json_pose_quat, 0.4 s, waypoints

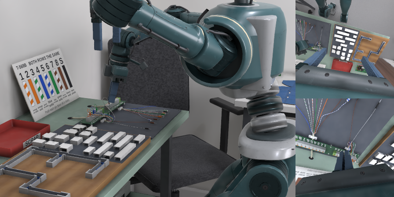R 457 -44 881, 17 13 -98, -58 81 1, 4. L 353 200 1126, 0 0 -100, 0 100 0, 110. Base. Camera -212 1418 1376, 33 -90 -29, -94 -35 1
{"right": {"position": [0.457, -0.044, 0.881], "rotation": [0.103, -0.303, 0.947, 0.036], "gripper": 0.004}, "left": {"position": [0.353, 0.200, 1.126], "rotation": [0.000, 0.001, -1.000, 0.000], "gripper": 0.110}, "base": [0.000, 0.000, 0.000]}

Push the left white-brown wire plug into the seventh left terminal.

{"right": {"position": [0.490, -0.050, 0.870], "rotation": [0.214, -0.351, 0.908, 0.080], "gripper": 0.000}, "left": {"position": [0.354, 0.200, 1.126]}}
